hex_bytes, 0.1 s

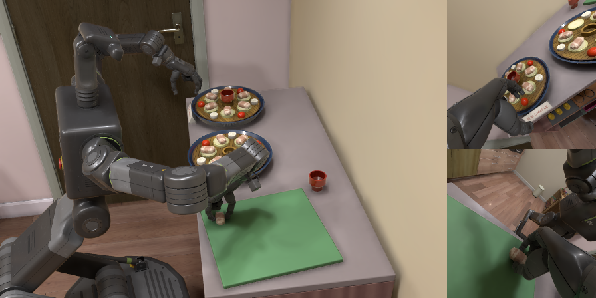R -62 1034 1114, -1 100 0, -98 -1 -18, 15, tips 15 26 124, 15 68 125, 6 43 74, -10 40 65, -21 39 59. L -189 945 1714, 0 100 0, -100 0 -5, 62, tips 15 -8 124, 24 -85 126, 6 -86 126, -10 -40 66, -22 -39 60. Base. Camera 1063, -3 58 81, 100 5 0

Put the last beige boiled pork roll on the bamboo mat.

800800800800800800E6780281B7F58007E97F58067FE7E48017FA7E68018027EA80080080080080080059A800800800800800800800800800800800800800800800800800800
